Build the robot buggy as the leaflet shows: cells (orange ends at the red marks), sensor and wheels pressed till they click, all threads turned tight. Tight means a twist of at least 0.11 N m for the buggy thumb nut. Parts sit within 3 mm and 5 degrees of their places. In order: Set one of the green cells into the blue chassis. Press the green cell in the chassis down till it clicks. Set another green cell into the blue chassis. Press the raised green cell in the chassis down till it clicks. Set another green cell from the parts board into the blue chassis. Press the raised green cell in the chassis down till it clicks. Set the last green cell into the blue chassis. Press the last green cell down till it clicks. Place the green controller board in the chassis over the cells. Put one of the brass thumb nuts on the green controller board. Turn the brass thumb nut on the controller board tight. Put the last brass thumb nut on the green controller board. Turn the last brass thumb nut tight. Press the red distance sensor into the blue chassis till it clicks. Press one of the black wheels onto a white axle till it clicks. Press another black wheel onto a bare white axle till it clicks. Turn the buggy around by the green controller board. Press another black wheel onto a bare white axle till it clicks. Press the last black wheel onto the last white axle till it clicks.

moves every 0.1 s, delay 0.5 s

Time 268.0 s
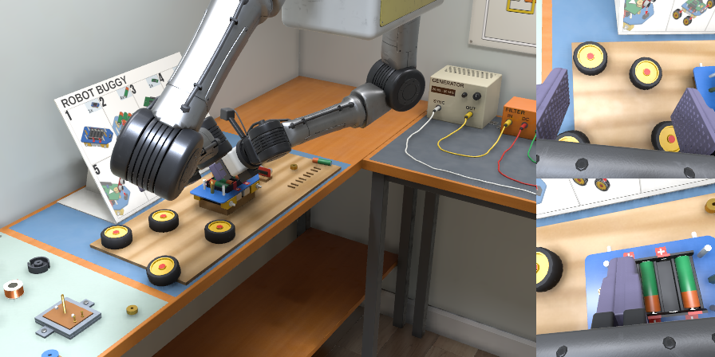C526 R464681630434560544556500583000e565636647 L441659582445561558572500569094e457602479

R512489511
R523494522500499500500
R532502530500498500500
R538506535500497500500
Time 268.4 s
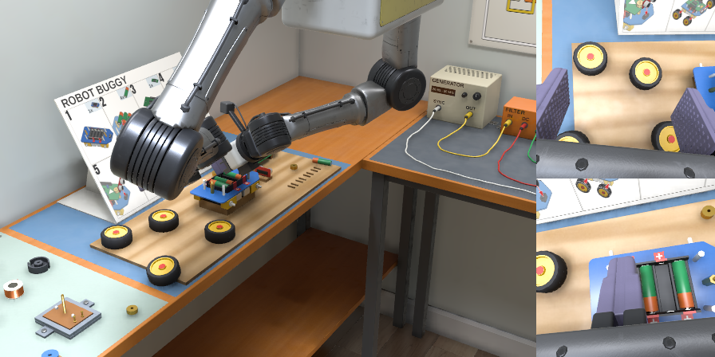C526 R464678630434560544556500583000e566636648 L441659582445561558572500569094e457602480

R539507536500497500500
R538507536500498500500
R538507535500498500500
R539507535500497500500
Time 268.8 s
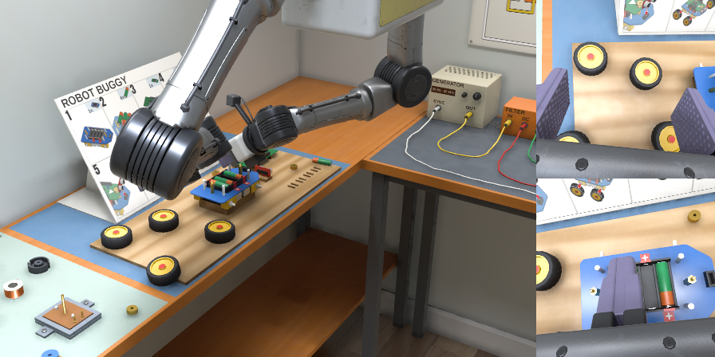C526 R469675634433560543555500584000e571635652 L441659582445561558572500569094e457602480

R539507536500497500500
R539507536500497500500
R539508536
R539508536500498500500
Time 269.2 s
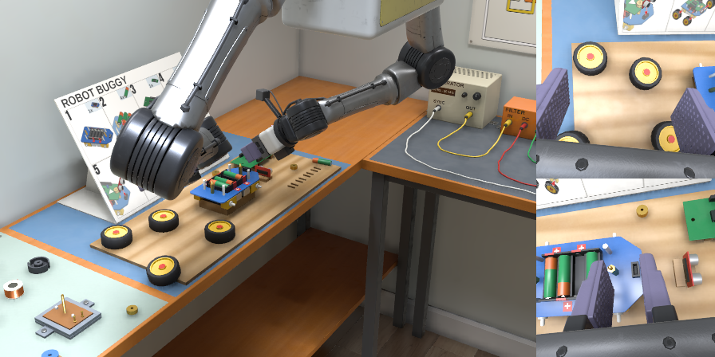C526 R485678649432560541551500586028e587628667 L441659582445561558572500569094e457602479

R538507535500497500500
R537507534500497499500
R533508531500498499500
R523511521
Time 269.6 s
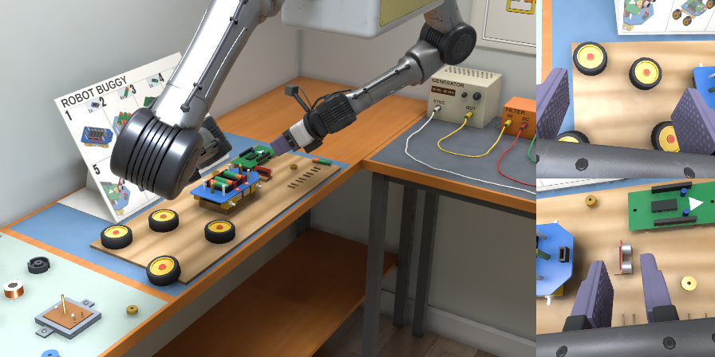C526 R502680664430560538548501588028e601617679 L441659582445561558572500569094e457602479

R513512511500499500500
R504508504
R501503501
hold
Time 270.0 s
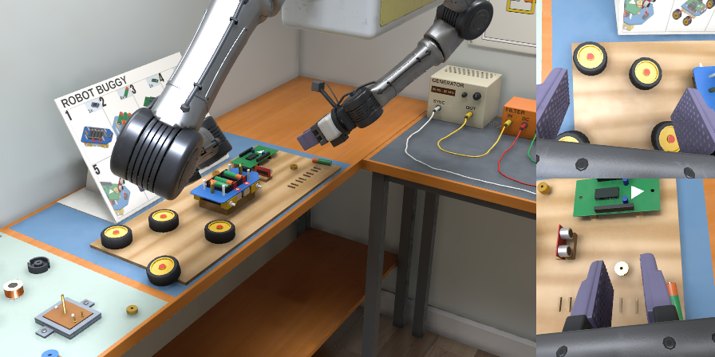C526 R519683679429561535544501590028e611605688 L441659582445561558572500569094e457602479

hold
R500511500499501498500
R500522501499501496500
R499525500499500497500
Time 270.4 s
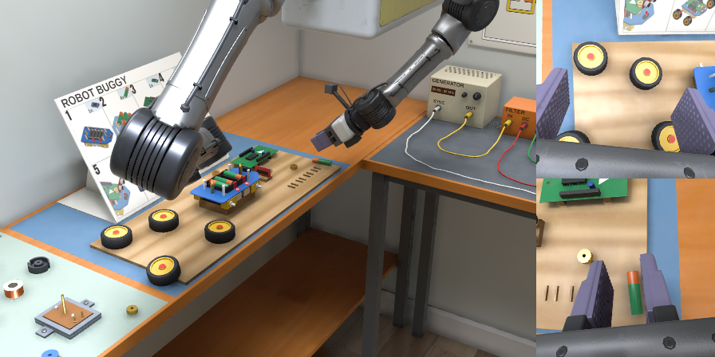C526 R525688685428561534543501590028e613602689 L441659582445561557572500569094e457602480

R500520500
R501512500
hold
hold
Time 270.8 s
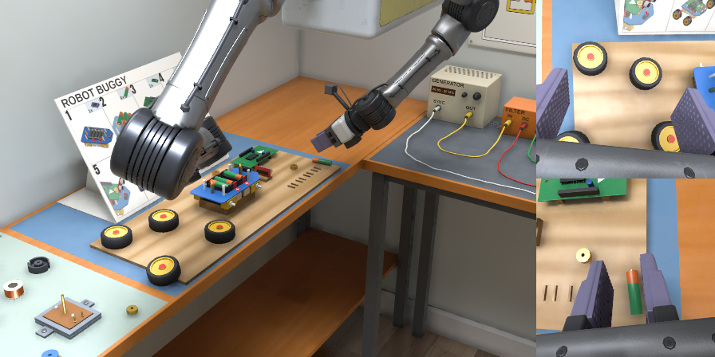C526 R526689685429562534543501590028e613603689 L441659582445561558572500569094e457602480

hold
R500500500500500499472
hold
hold
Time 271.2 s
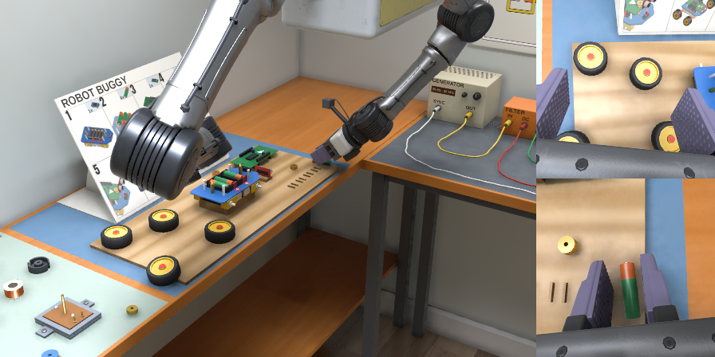C526 R525698685431564533543500590028e610608685 L441659582445561557572500569094e457602480

hold
hold
hold
R500498500
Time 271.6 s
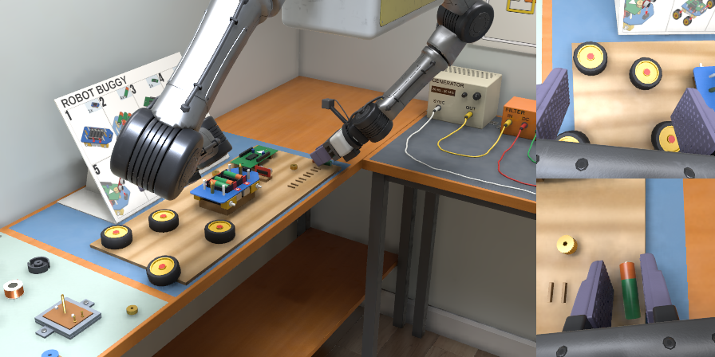C526 R525698685431565533543500590028e610608685 L441659582445561557572500569094e457602480

R500489499
R498478498
R492466493
R485459487
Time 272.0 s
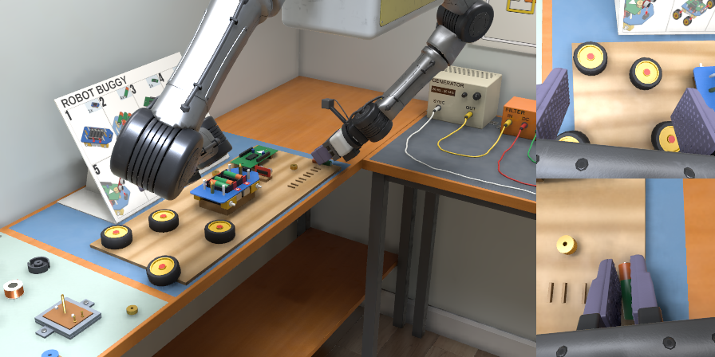C526 R525698685431565533543500590013e610607686 L441659582445561557572500569094e457602480

R475462479500501501500
R468470474500502501500
R462481468500502501500
R460490466500503501500e474531482
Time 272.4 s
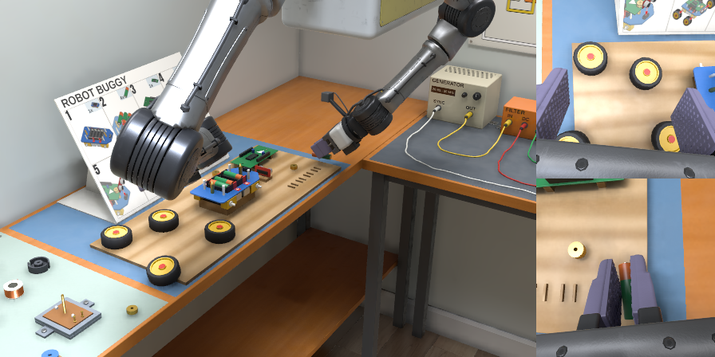C526 R525691685431565533544500590012e611605688 L441659582445561558572500569094e457602480

R459497465500503501500
R459499464500503501500
R459500464501503501500
R459499464501503501500
